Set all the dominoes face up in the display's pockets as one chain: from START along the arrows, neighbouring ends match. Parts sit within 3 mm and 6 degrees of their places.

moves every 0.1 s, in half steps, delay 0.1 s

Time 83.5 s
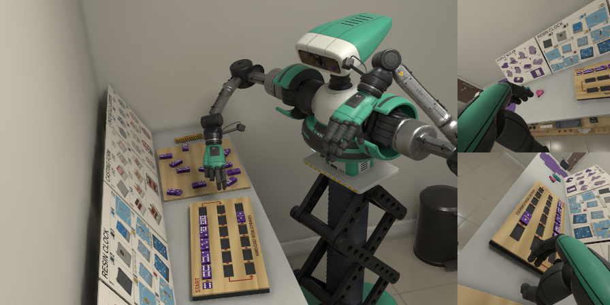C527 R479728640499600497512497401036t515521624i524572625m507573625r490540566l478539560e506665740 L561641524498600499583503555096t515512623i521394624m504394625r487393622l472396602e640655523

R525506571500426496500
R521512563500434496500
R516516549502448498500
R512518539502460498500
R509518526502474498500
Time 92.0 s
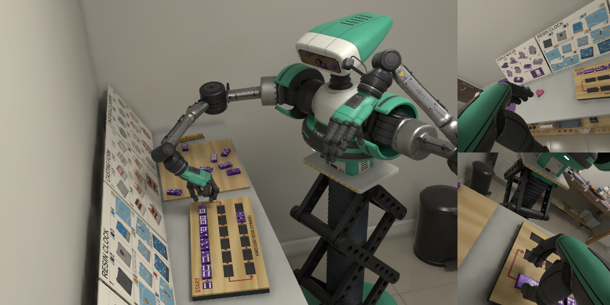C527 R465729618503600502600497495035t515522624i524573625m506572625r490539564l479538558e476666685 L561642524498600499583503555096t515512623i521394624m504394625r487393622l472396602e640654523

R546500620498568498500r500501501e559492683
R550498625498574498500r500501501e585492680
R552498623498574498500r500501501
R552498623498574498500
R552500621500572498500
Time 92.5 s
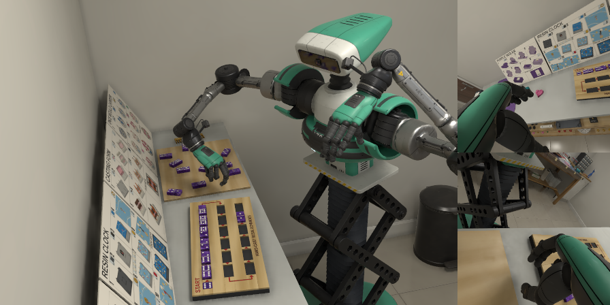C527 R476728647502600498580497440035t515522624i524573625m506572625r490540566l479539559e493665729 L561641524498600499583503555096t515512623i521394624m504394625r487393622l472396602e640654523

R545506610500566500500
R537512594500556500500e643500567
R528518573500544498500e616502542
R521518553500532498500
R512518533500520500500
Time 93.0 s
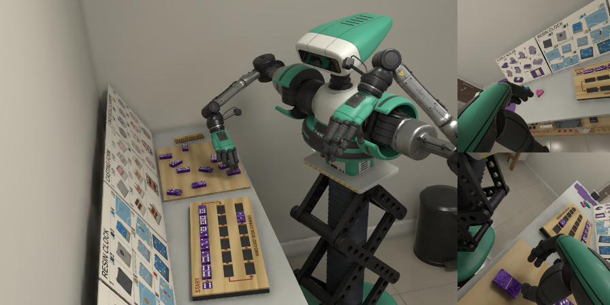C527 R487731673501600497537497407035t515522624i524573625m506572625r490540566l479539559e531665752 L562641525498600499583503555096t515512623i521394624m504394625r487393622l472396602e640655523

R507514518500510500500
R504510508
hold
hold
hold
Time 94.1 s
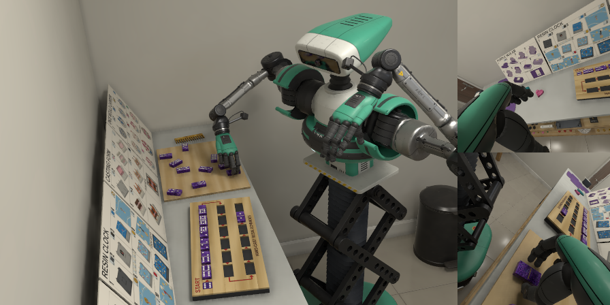C527 R488738679501600497527497404035t515522624i524573625m506572625r490540566l479539559e537664754 L561641524498600499583503555096t515512623i521394624m504394625r487393622l472396602e640655523

hold
R500500500
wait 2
Rt500505500i500495500m500495500
Rt500509500
Rt500504500i500495500m500495500
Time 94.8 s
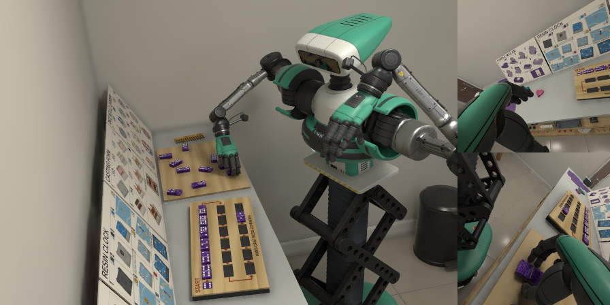C527 R488739679501600497527497404034t515522624i524572625m506571625r490540566l479539559e536664754 L561641524498600499583503555096t515512623i521394624m504394625r487393622l472396602e640655523

Rt500503500i500495500m500495500
Rt500498500i500495500m500498500
Rt501506499i499497499m500497499
Rt502520494i499493497m499492496r500500498l500501498
Rt504532488i498488495m499487494r500500497l501500497
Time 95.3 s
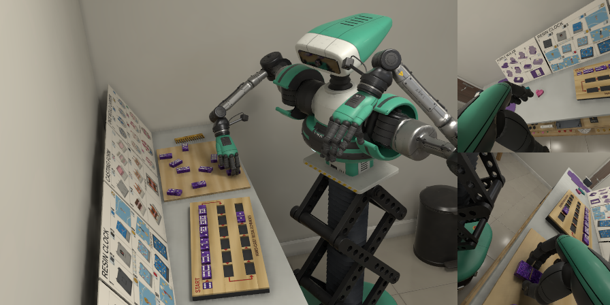C527 R488739679501600497527497404024t515526624i524565626m507565625r490540566l479539559e536664754 L561641524498600499583503555096t515512623i521394624m504394625r487393622l472396602e640655523

R500492500i498486496m499487494l501501497
R500476500t503530488i498485495m500486494r500500497l501501497
R498464492500496500500t503529488r500500497
R497464478500486500500t502527489i498486495l500500498
R492468454500472500500t502525491i498487496m499488495r500500497l500500498
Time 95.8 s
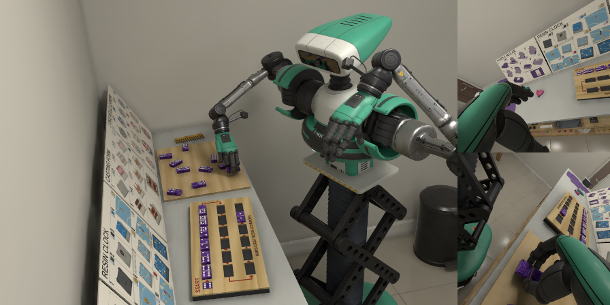C527 R488735678501600497528497404020t515530624i524565625m507565625r490540562l479540555e537664754 L561641524498600499583503555096t515512623i521394624m504394625r487393622l472396602e640655523

R487470431500458500500t502523492i499488497l500500498
R484478409498446500500t502522492i499489497m499489496r500501497l500501498
R481488393498436502500t502521493m499490496l500501498
R482494383496430502500t501520493i498490497r500501498
R482498379494426502500t501519494r500501499l500501499
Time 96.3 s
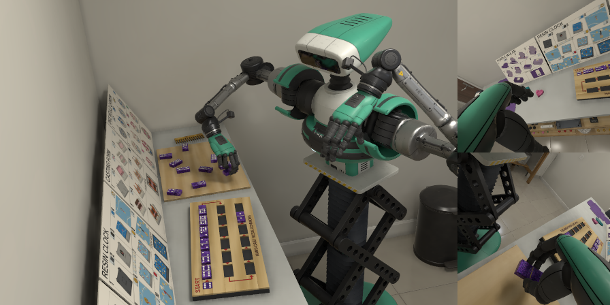C527 R485729659501600497563497422020t515530624i524565625m507565625r490541558l478541552e512665744 L561641525498600499583503555096t515512623i521394624m504394625r487393622l472396602e640655523

R482500379494426502500i499491497m499491496e375494362
R480500379492428502500t502518494r500501499
R479500387490432502500m500491497r500501499
R485506399490440500500t502520494
R488512417492450500500t502522493i498490497m500490496r499501499
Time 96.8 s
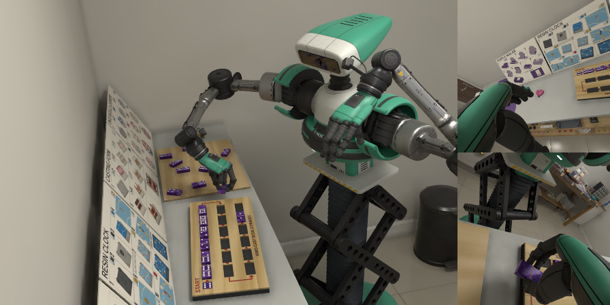C527 R480729628505600492597494476020t515529624i524565625m506565625r490542556l478542551e482665709 L561641524498600499583503555096t515512623i521394624m504394625r487393622l472396602e640655523

R491516437494462500500i498489497m499489496
R494516458496474500500
R495514476498486500500
R499510488498492500500
R498506496t501520493i499490497m500490496
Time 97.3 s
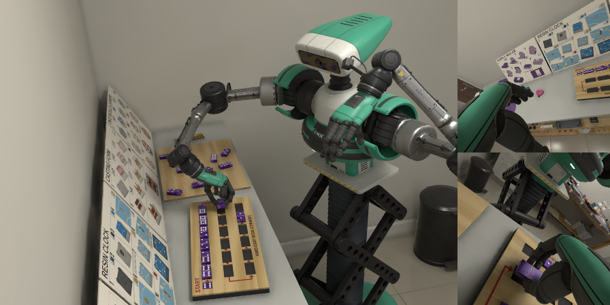C527 R478732613509599490599492507020t515530624i523565625m506565625r490543556l478542551e477669687 L561642524498600499583503555096t515512623i521394624m504394625r487393622l472396602e640655523

R500504500e500494498
hold
hold
hold
hold
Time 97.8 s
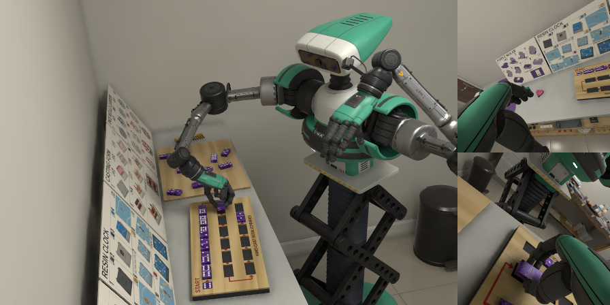C527 R478733613509599489599492509020t515530624i524565625m506565625r490543556l478542551e477668686 L561642524498600499583503555096t515512623i521394624m504394625r487393622l472396602e640654523

R498502500
R498504500
R498508500
R500508500
R500506500
R500502502502500500500
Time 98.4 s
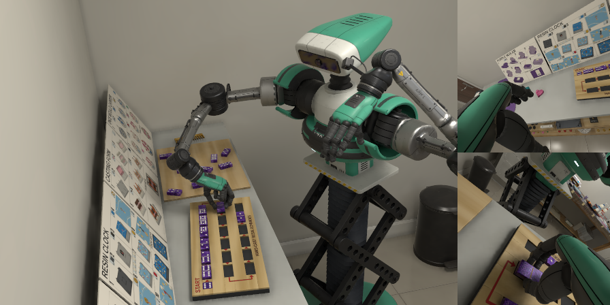C527 R478735613509599489599492509020t515530624i524565625m506565625r490543556l478542551e477669686 L561642524498600499583503555096t515512623i521394624m504394625r487393622l472396602e640654523

R500500500506500502500
R500502498512500507500
R502502496516498509500
R502502496516498509500
hold
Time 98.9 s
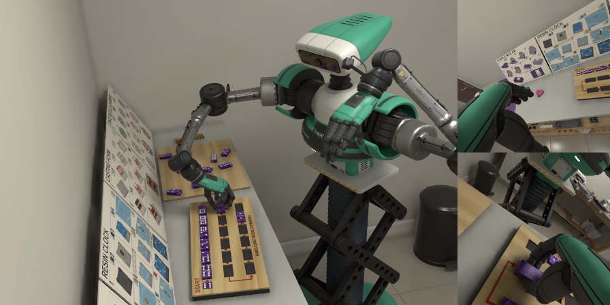C527 R478735613505600498599495509020t514530624i524565625m507565625r490543556l478542551e476668683 L561641524498600499583503555096t515512623i521394624m504394625r487393622l472396602e640654523

hold
hold
Rt502515496i499493498m499492497
R500500500t501505499i500497499m500497499
Rt500499500i500501500m500501500
Rt500499500i500501500
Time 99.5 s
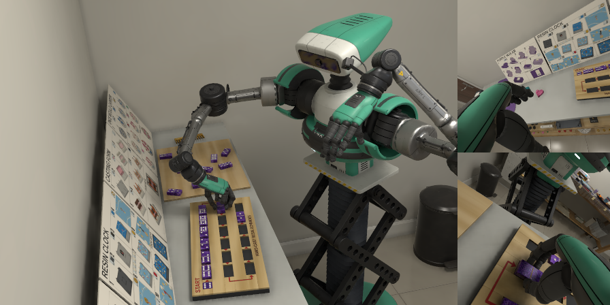C527 R478735612503600500600497509021t515529624i524566625m506566625r490543556l478542551e476668681 L561641524498600499583503555096t515512623i521394624m504394625r487393622l472396602e640654523

Rt500498500i500502500m500502500
R500500500t500498500i500502500m500502500
R500496500t500494500i500505500m500505500r500499501l500499501
R500490500t500492500i500505500r500499502l500500503
R500476500t500494500i500503500r500500505l500499504
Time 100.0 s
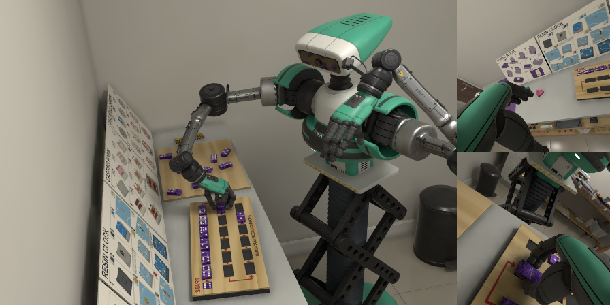C527 R478735612503600500600497509028t515526624i524569625m507569626r490542556l478542551e476668681 L561642524498600499583503555096t515512623i521394624m504394625r487393622l472396602e640654523

R500466502500502500500t500498500r500499504l501497504
R495468512500510500500r500499507l501498505
R489476523500520500500e502484540
R482488541500534500500r500499504e505488562
R475494557500548500500r500500502l501500502e510492583
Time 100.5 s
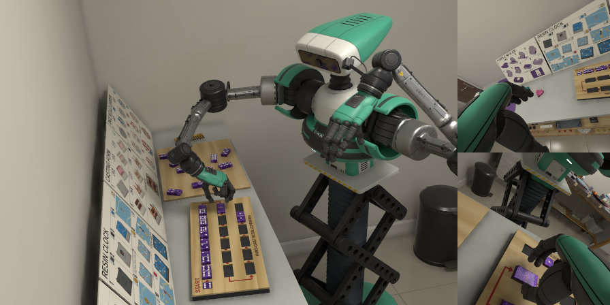C527 R477729615503600500600497502036t514521624i524572625m507573626r490541564l478539558e476665686 L561642524498600499583503555096t515512623i521394624m504394625r487393622l472396602e640654523

R466500572500560500500
R462500580500568500500
R462500586500572500500
R462500586500574500500
R462500586500574500500
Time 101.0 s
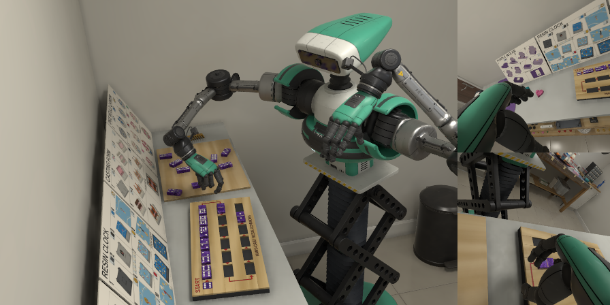C527 R468728633502600499587497451036t514521624i524572625m506573626r490541566l479539560e483664712 L561641524498600499583503555096t515512623i521394624m504394625r487393622l472396602e640654523

R462500584500572500500
R466506576500564500500
R471512565500556500500
R478518549500544500500
R482518537500532500500
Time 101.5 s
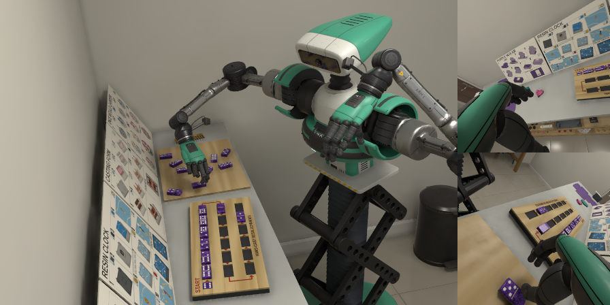C527 R459730653501600497544497410036t514521624i524572625m506573626r490541566l479539560e499665734 L561641524498600499583503555096t515512623i521394624m504394625r487393622l472396602e640654523

R489516523500520500500
R493514512500510500500
R498510504502504500500
R498506502
hold
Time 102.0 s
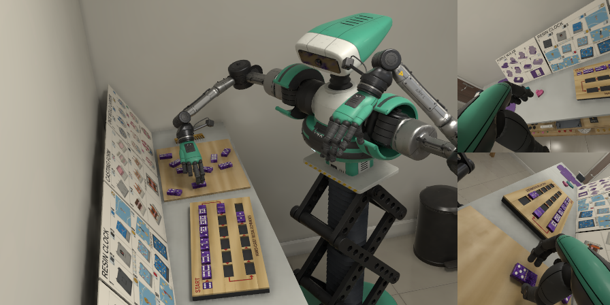C527 R456734659501600497528497404036t514521624i524572625m506573626r490541566l479539560e503665738 L561641524498600499583503555096t515512623i521394624m504394625r487393622l472396602e640654523

hold
hold
R502506498
R502512496
R502518496
R500520498
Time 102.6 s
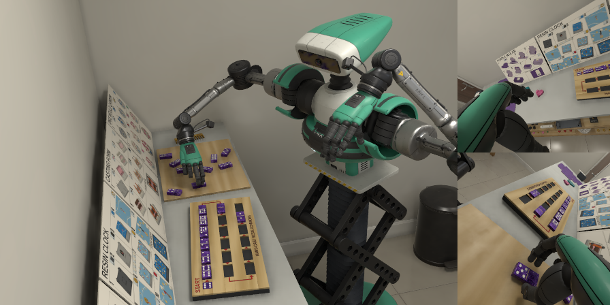C527 R456735659501600498528497404036t514521624i524572625m506573626r490541566l479539560e503666738 L561641524498600499583503555096t515512623i521394624m504394625r487393622l472396602e640654523

R500516500
R500510500
hold
hold
hold
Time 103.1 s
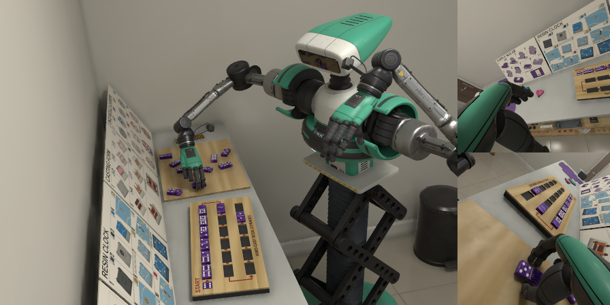C527 R456739658501600498528497404036t514521624i524572625m506573626r490541566l479539560e502666737 L561641524498600499583503555096t515512623i521394624m504394625r487393622l472396602e640654523

Rt501505501i500495500m500494500
Rt501510501i500490500
Rt500506500i500495500m500494500
Rt500505500i500495500m500494500
Rt500505498i499498499m500497499
Rt502516495i499493498m499494497r500500497l500500498
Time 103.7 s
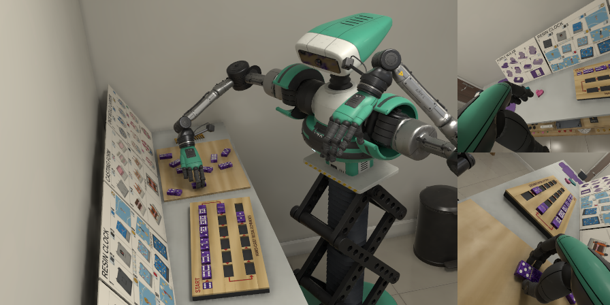C527 R456738658501600498528497404023t515527625i524566626m507566626r490541566l479539560e502666737 L561641524498600499583503555096t515512623i521394624m504394625r487393622l472396602e640654523

Rt503525491i498489496m499490495
Rt502523492r500500497l501500497
R500490500t502524491i498488496m500489495r500500497l501501497
R500474500i499487496
R504464494498506502500r500500497l500500498
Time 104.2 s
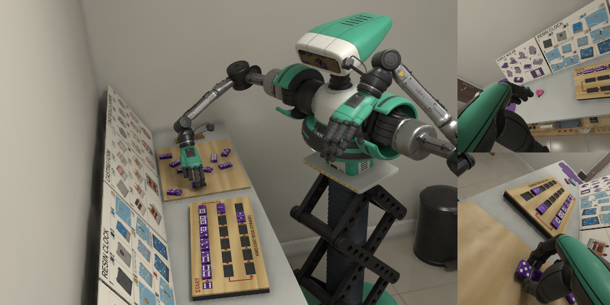C527 R456737658501600498528497404020t515530624i523565625m506565625r490540562l479540556e502666737 L561641524498600499583503555096t515512623i521394624m504394625r487393622l472396602e640654523

R509464482498516500500t502523492r500500497l500500498
R514468465500528500500
R521472445502542500500t502521493i498489497m499490496r500501497l500501498
R525478433500554502500
R527486429500558502500
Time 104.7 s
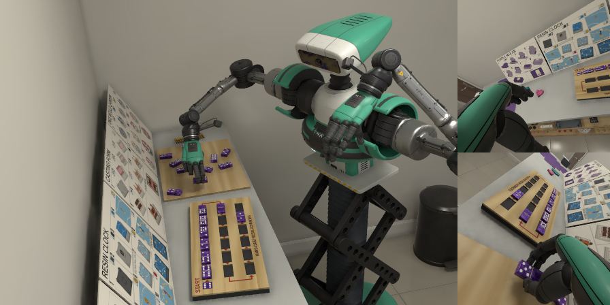C527 R459729650500600498504498400020t515530624i524565625m506565625r490541558l478540553e505665739 L561641524498600499583503555096t515512623i521394624m504394625r487393622l472396602e640654523

R529494429500558502500t502520494r500501498l500501498
R530498427500558502500t502519494i499490497m500491497
R529500429500558504500r500501499
R529500429500558504500r500501499e450500454
R530500425502562506500t502519494
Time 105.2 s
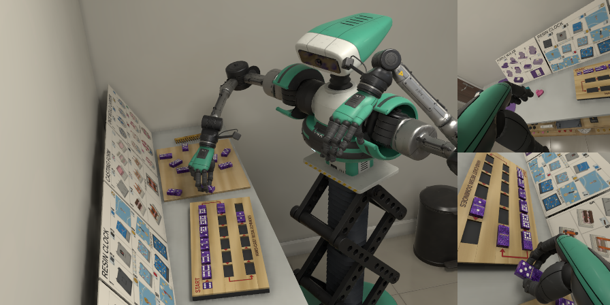C527 R466728632497600499454497411020t515530624i524565625m507566625r490542556l478542551e500666736 L561641524498600499583503555096t515512623i521394624m504394625r487393622l472396602e640654523

R528500419502566508500
R532502411504572508500
R533500405504578508500t502518494
R533502407506574508500
R530506417508566508500e465522318
